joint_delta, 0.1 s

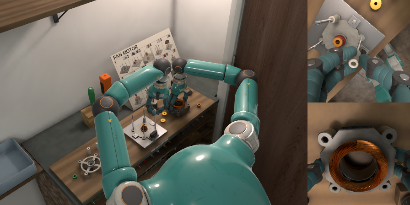R joints 100 78 -64 95 95 -92 -60, 544 -311 48, 0 -1 -100, -18 98 -1, 85, tips 0 -52 145, 12 51 147, -12 51 147. L joints 138 18 -79 69 -76 96 -53, 475 -131 146, 7 8 -99, -68 -72 -10, 0, tips 0 7 145, 12 -10 147, -12 -9 146. Torso joints 369. Base. Camera -371 440 1046, 64 -42 -64, -56 -83 -1

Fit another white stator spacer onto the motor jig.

R500500500499500500499485t500541492i500466496m500466496 L489499494510492489506500t500490495i500508497m500508497
